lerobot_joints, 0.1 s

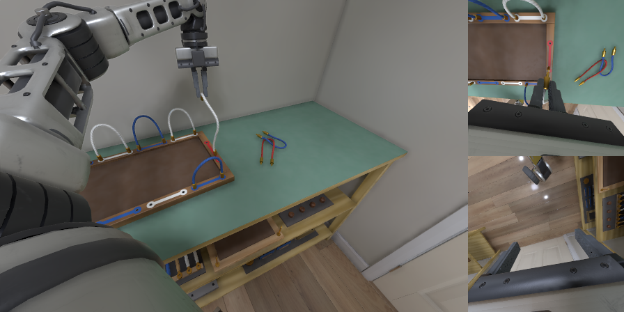R joints -3 134 6 132 -53 64 -109, 301 -290 1054, 0 0 -100, 57 83 0, 110. L joints 114 56 -106 60 -75 105 55, 485 439 1088, -9 -10 -99, 77 -64 -1, 11. Torso joints 418. Base. Head 35 41. Camera 108 49 1299, 61 44 -66, 58 -81 0
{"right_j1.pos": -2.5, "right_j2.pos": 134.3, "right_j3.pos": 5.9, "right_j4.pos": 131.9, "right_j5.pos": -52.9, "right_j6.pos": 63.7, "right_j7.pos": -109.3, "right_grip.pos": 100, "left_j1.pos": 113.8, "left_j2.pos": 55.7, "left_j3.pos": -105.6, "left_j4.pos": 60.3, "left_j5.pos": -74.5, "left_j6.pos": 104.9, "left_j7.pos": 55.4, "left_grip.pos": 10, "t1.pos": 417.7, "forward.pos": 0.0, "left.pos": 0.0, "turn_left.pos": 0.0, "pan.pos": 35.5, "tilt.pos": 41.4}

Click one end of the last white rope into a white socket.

{"right_j1.pos": -2.5, "right_j2.pos": 134.3, "right_j3.pos": 5.9, "right_j4.pos": 131.9, "right_j5.pos": -52.9, "right_j6.pos": 63.7, "right_j7.pos": -109.2, "right_grip.pos": 100, "left_j1.pos": 114.4, "left_j2.pos": 59.7, "left_j3.pos": -104.6, "left_j4.pos": 64.1, "left_j5.pos": -71.6, "left_j6.pos": 108.3, "left_j7.pos": 56.7, "left_grip.pos": 0, "t1.pos": 417.8, "forward.pos": 0.0, "left.pos": 0.0, "turn_left.pos": 0.0, "pan.pos": 35.4, "tilt.pos": 41.4}
